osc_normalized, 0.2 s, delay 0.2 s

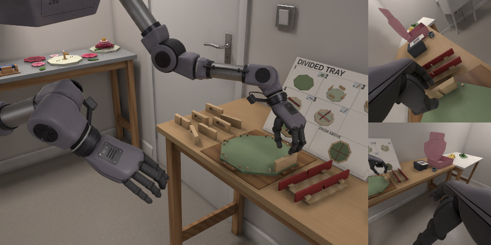R 380 -203 181, 0 50 -86, 100 0 0, 96, tips 15 -12 123, 26 105 124, 5 106 125, -16 106 122, -40 102 103. L 632 237 75, 2 -3 -100, -89 46 -3, 30, tips 15 -25 124, 22 -69 126, 5 -69 126, -12 -42 61, -27 -38 56. Base. Camera 734 -735 610, -38 82 -43, 91 41 -1

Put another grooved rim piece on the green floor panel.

[0.000, 0.000, 0.000, 0.000, 0.000, 0.000, -1.00, 0.000, 0.000, 0.000, 0.000, 0.000, 0.000, 0.000, 0.000, 0.000, 0.000, 0.000, 0.000, 0.000, 0.000, 0.000, -0.332, 0.122, 0.003, 0.011, 0.009, 0.302, 0.32, 0.000, 0.000, 0.000, 0.000, 0.000, 0.000, 0.000, 0.000, 0.000, 0.001, 0.003, 0.013, 0.000, 0.000, 0.000, 0.000, 0.000, 0.000]
